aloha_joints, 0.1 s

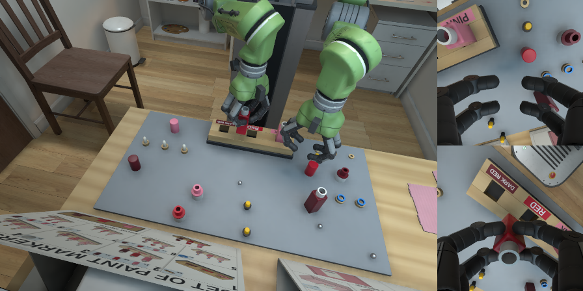R joints -28 -20 52 76 127 138 26, 404 -29 858, 1 -1 -100, -64 77 -1, 7, tips 19 -12 130, 18 11 130, -18 11 130, -18 -11 130. L joints -9 -10 45 73 127 139 23, 474 133 856, -1 -1 -100, 39 92 -1, 25, tips 19 20 130, 18 -21 131, -18 -21 131, -18 21 131. Torso joints 745. Base. Camera 913 -11 1326, -65 -11 -76, -21 98 4
[-0.158, -0.174, 0.784, 1.275, 2.225, 2.418, 0.402, 0.20, 0.019, 0.020, 0.130, 0.018, -0.021, 0.131, -0.018, -0.021, 0.131, -0.018, 0.021, 0.131, -0.488, -0.357, 0.913, 1.329, 2.220, 2.401, 0.451, 0.06, 0.019, -0.012, 0.130, 0.018, 0.011, 0.130, -0.018, 0.011, 0.130, -0.018, -0.011, 0.130, 0.745, 0.000, 0.000, 0.000]

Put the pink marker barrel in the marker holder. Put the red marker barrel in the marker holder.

[-0.073, 0.065, 0.644, 1.134, 2.283, 2.329, 0.582, 0.20, 0.019, 0.021, 0.130, 0.018, -0.020, 0.131, -0.018, -0.020, 0.131, -0.018, 0.021, 0.131, -0.572, -0.360, 0.895, 1.337, 2.233, 2.397, 0.469, 0.00, 0.018, -0.009, 0.128, 0.018, 0.004, 0.126, -0.018, 0.003, 0.125, -0.018, -0.003, 0.126, 0.745, 0.000, 0.000, 0.000]
